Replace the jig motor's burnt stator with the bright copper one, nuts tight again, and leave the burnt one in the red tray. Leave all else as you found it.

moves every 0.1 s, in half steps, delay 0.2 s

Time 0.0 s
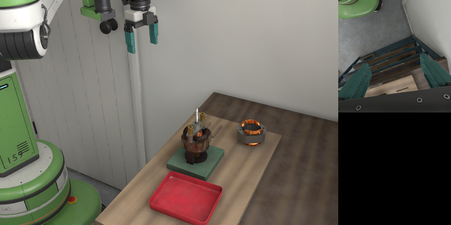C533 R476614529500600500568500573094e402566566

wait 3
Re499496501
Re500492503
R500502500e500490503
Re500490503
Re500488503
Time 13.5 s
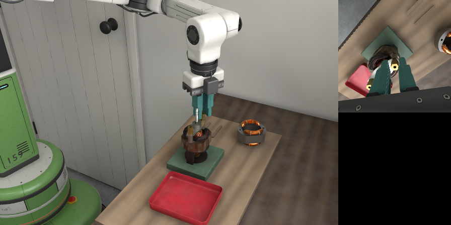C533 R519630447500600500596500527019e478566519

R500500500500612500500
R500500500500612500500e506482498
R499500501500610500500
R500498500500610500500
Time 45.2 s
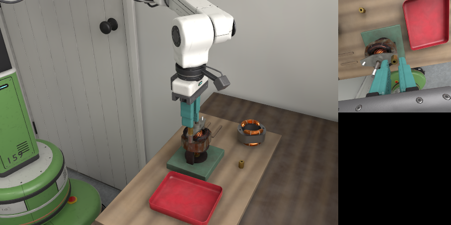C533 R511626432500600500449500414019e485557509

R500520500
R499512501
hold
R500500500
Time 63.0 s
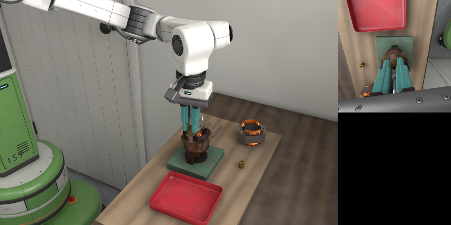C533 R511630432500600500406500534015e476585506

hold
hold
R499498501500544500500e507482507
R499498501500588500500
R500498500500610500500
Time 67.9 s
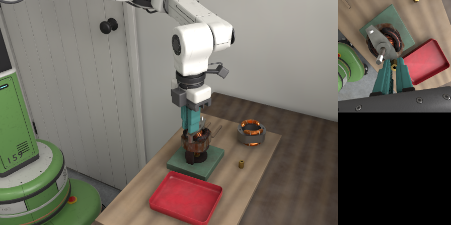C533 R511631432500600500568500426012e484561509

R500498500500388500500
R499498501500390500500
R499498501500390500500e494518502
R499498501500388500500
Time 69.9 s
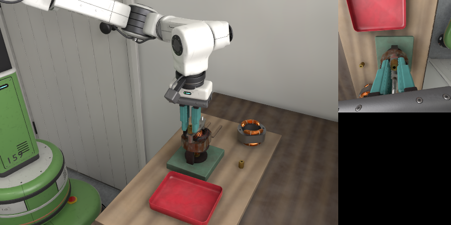C533 R511631432500600500406500533019e476584506

hold
hold
R500500500
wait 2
R500500500499544501500e505484506
R500500500499590501500
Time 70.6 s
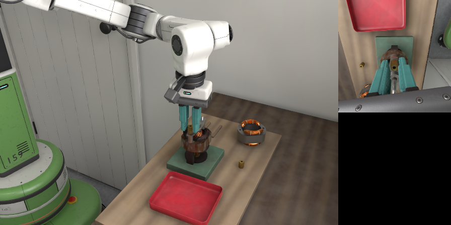C533 R510630432500600500406500534019e477584506

R500498500500610500500
R500498500500612500500e512468508
R500500500500612500500
R500500500500610500500e509470508
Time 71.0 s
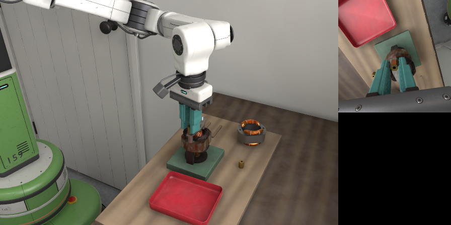C533 R510630432500600500442500582019e479579508

R499500499500610500500
R500498500500612500500e508472506
R500498500500612500500
R499498501500610500500e507474505
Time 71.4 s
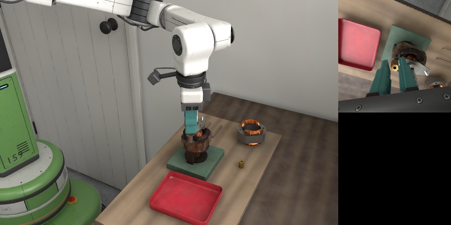C533 R511631432500600500509500600019e480574509

R500500500500610500500
R500500500500612500500e507476502
R500500500500612500500
R499498501500610500500
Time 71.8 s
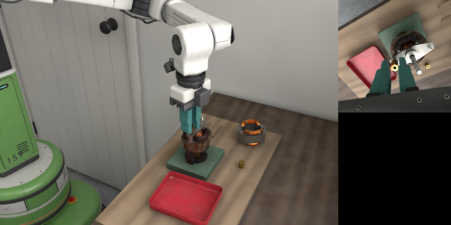C533 R511630432500600500584500554019e482568509

R500498500500610500500e506478500
R500500500500612500500
R500500500500612500500
R500500500500610500500e504482502
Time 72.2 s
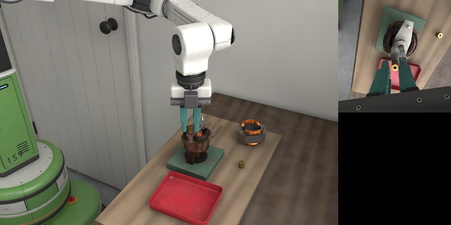C533 R511630432500600500599500487019e483565510

R500500500500610500500
R500498500500612500500
R499498499500612500500e503484500
R500500500500612500500
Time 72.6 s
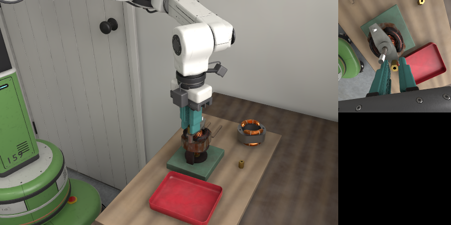C533 R511631432500600500560500420019e484561509

R500500500500610500500e503484500
R499500501499610501500
R499498501500612500500e503484500
R500500500500604500500
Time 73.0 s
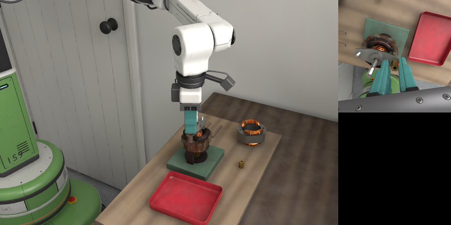C533 R511631432500600500483500401019e485558509

R499498499500566500500
R500500500500526500500
hold
R500500500500500500481
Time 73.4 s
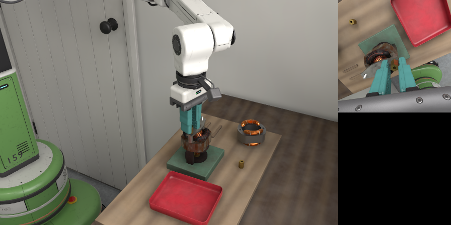C533 R510631432500600500424500435019e485556509

hold
hold
hold
hold
hold
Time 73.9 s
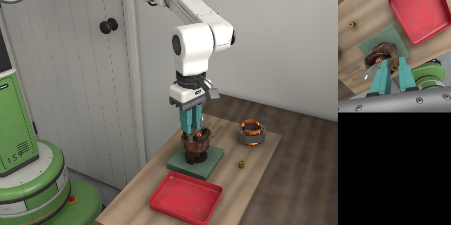C533 R511631432500600500423500436017e485556509

R500498500500492500500
R500498500500454500500
R500498500500414500500e499506501
R500498500500394500500
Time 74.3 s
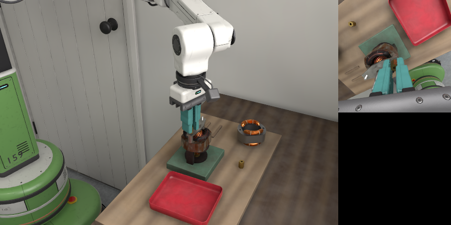C533 R511631432500600500425500434012e485556509

R500498500500390500500e497510503
R500498500500390500500
R500498500500388500500e497510503
R500498500500388500500
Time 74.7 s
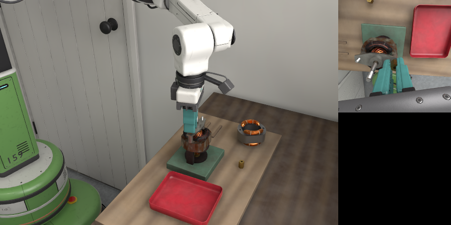C533 R511631432500600500494500400012e484559509

R500498500500388500500
R500496500500390500500e496514504
R500496500500390500500
R500496500500388500500e497510503
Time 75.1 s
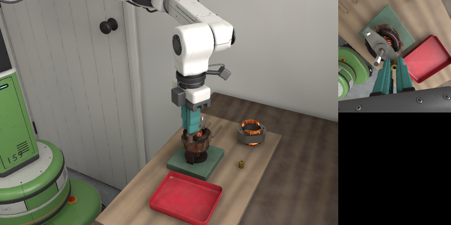C533 R511631432500600500560500420012e484561509

R499496501500388500500
R499496501500388500500
R499496501500390500500e494516502
R499496501500390500500
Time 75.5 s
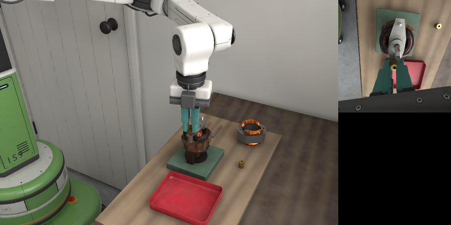C533 R511631432500600500600500498012e483566510

R499496501500388500500
R499496501500388500500e494520500
R499496501500390500500
R499494501500390500500
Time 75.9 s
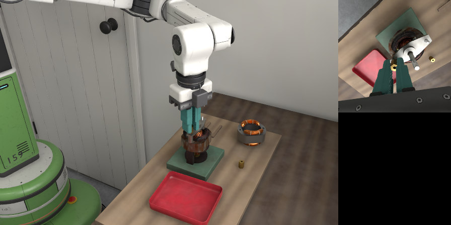C533 R511631432500600500571500571012e481570509

R499494501500388500500e493520498
R499494501499388501500
R499494501499388501500
R499494501500390500500e492524494
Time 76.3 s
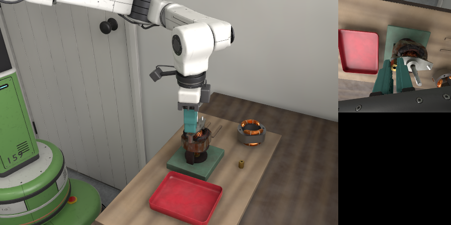C533 R511631432500600500508500600012e480574509

R497494500500390500500
R499494499500388500500e492524494
R499500499500396500500
R500500500500434500500
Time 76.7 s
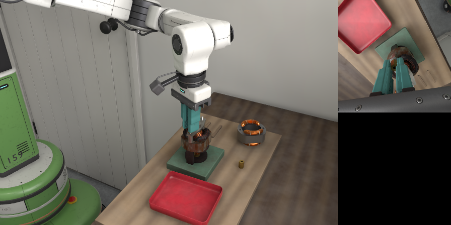C533 R511630432500600500426500568012e478581508

R499500501500474500500
hold
R500500500
R500496500
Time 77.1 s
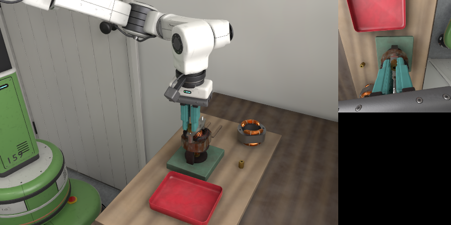C533 R511630432500600500406500534012e477583507

R500486500e505486503
R499478499500502500500e511472506
R496478498500508500500e512468508
R492484497500514500500e509474508
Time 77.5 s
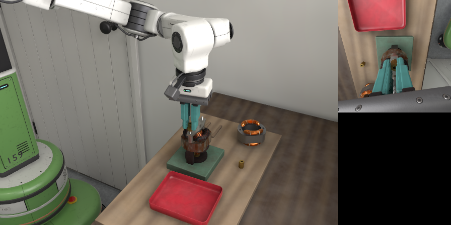C533 R511628432500600500406500534012e477582507

R476496494499524501500e502488506
R461512489499532501500e497502503
R446532484500534500500e491518502
R435550480500534500500e489528496
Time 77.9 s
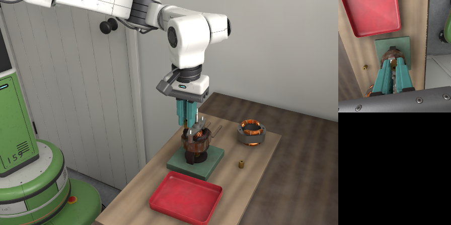C533 R507626431500600499411500546012e479577508

R430566479500534500500e485536495
R435576480500534500500e483538493
R446584484500532500500e482538492
R458586489500530500500e482536492
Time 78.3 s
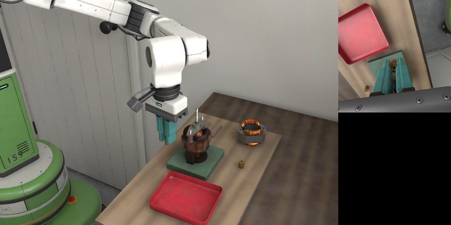C533 R492640427500600500428500569012e476584508

R474578491500524500500e478538493
R486564496500518500500e478536493
R496546498500510500500
R499532501
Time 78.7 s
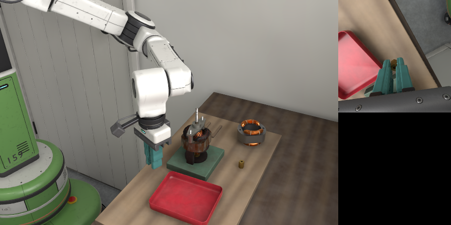C533 R486655425500600500440500580012e473590506

R500522500
R500516500
hold
hold
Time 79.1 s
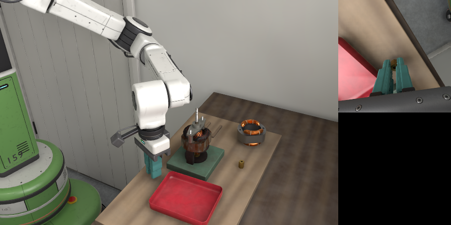C533 R486662425500600500443500582012e470594506

hold
R500500500500500500512
hold
hold
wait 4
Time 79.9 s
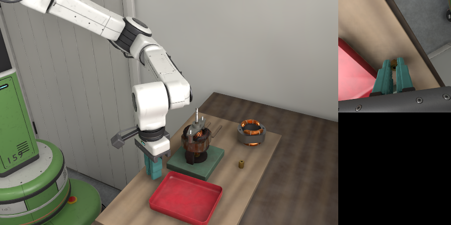C533 R486662425500600500443500582022e470595505

hold
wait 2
R500480500500500500520
R503458500500498500500
R513434499500492500500
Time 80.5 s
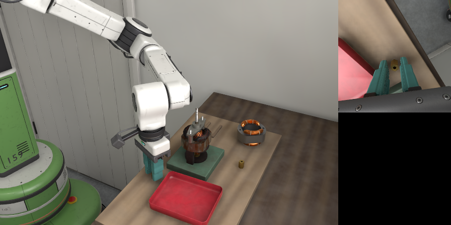C533 R486662425500600500443500582024e470595505

R523420499500486500500e524466500
R538412501500482500500e530458498
R552412505500480500500e529456496
R564414512500480500500e524456500
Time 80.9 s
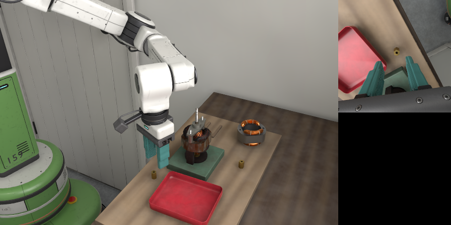C533 R489648425500600500437500578044e473590506

R568420523500482500500e521454506
R567428534500480500500e515456514
R565434544500478500500
R560448553500478500500
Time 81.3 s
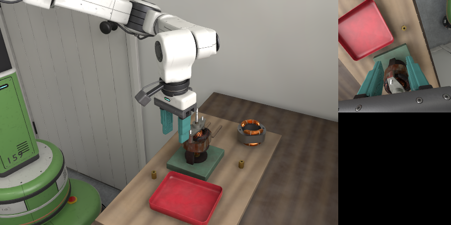C533 R503630428500600500427500568044e478581506

R550468557500476500500
R531492542500480500500
R516506524500484500500
R504510507
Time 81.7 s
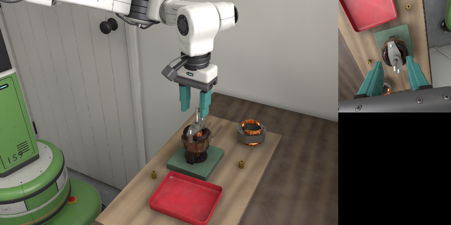C533 R514621439500600500416500555044e479575511

R500504503
hold
hold
R500522500501498499500e499504501
R500544500
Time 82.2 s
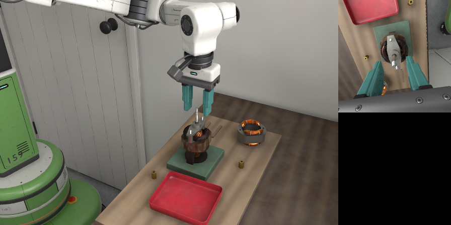C533 R515623441500600500414500550044e477576513

R499554501
R499550501
R500540500
R501526499
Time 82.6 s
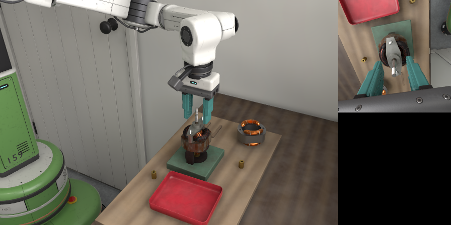C533 R515630441500600500413500550044e476579513

R500512500
hold
hold
R499500499500500500460
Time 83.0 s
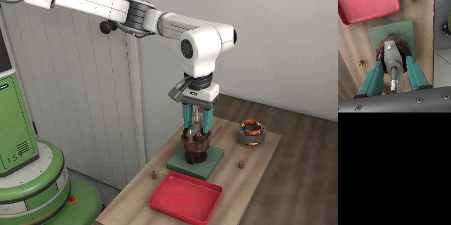C533 R516636441500600500413500550044e475582512

R499500499500500500460
R500500500500500500460
hold
R500498500500500500460
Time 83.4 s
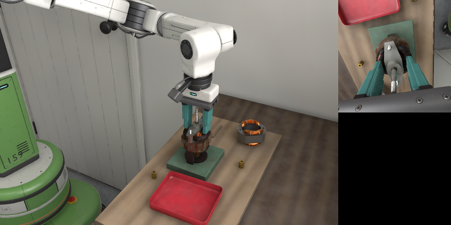C533 R516636441500600500413500550043e475582512

R500498500500500500466
hold
hold
hold
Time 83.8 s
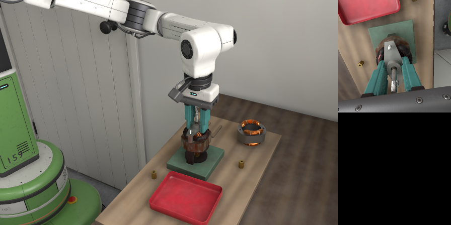C533 R516636441500600500413500550030e475582512

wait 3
R499490501
R499482501
hold
R499494499
hold
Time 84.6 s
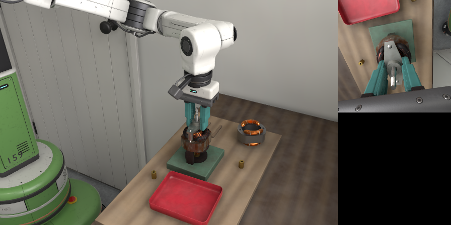C533 R516634441500600500413500550030e475581513

R500498500
hold
hold
R500500500
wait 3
R500478500e505484503
